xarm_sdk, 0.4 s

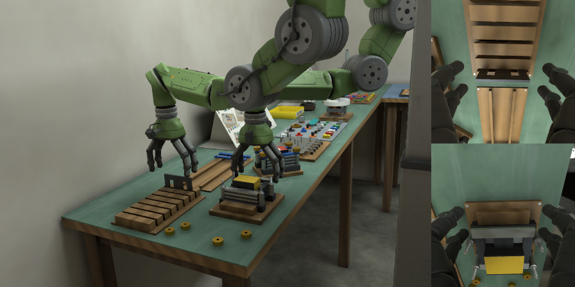R 312 -20 72, 0 0 -100, -100 0 0, 106, tips 18 -61 146, 18 61 147, -18 61 146, -18 -61 147. L 527 90 101, 0 0 -100, 100 0 0, 106, tips 18 61 147, 18 -61 147, -18 -61 147, -18 61 147. Base. Camera -119 898 464, 50 -82 -28, -86 -50 -7
right.set_servo_cartesian([312.1, -19.9, 71.8, 179.9, -0.1, -89.9])
right.set_gripper_position(712)
right.move_thumb(18.4, -60.8, 146.4)
right.move_index(18.4, 60.8, 146.5)
right.move_middle(-18.4, 60.8, 146.5)
right.move_ring(-18.4, -60.8, 147.0)
left.set_servo_cartesian([526.6, 90.2, 100.8, -179.9, 0.1, 90.1])
left.set_gripper_position(714)
left.move_thumb(18.4, 60.9, 146.5)
left.move_index(18.4, -61.0, 146.8)
left.move_middle(-18.4, -60.7, 146.8)
left.move_ring(-18.4, 61.0, 146.8)
base.move(0.0, 0.0, 0.0)

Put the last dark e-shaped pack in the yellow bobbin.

right.set_servo_cartesian([309.0, -30.4, 70.1, 179.9, -0.1, -89.9])
right.move_thumb(18.4, -60.9, 146.3)
right.move_index(18.4, 61.2, 146.4)
right.move_middle(-18.4, 61.2, 146.4)
right.move_ring(-18.4, -60.6, 146.7)
left.set_servo_cartesian([526.5, 91.3, 87.2, -179.9, 0.2, 90.1])
left.set_gripper_position(711)
left.move_thumb(18.4, 61.0, 146.5)
left.move_index(18.4, -61.0, 146.9)
left.move_middle(-18.4, -60.8, 146.7)
left.move_ring(-18.4, 61.2, 146.7)
base.move(0.2, 0.0, 0.0)
